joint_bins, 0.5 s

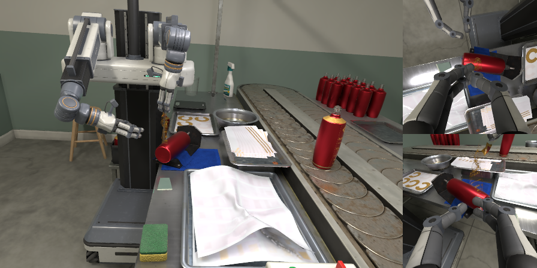R joints -8 64 94 62 -91 -30, 423 99 153, -34 85 -40, 92 38 1, 10, tips 0 -14 146, 12 13 147, -12 13 146. L joints 10 90 11 8 -102 -23, 434 200 247, -17 -17 -97, -96 25 12, 0, tips 0 -1 143, 12 0 146, -12 5 143. Torso joints 712. Camera 1325 284 529, -92 5 -38, 3 100 7

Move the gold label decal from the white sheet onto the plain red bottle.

128 128 128 128 128 128 21 128 128 128 128 128 128 128 128 128 137 113 125 127 123 119 0 128 128 128 128 128 128 128 128 128 128
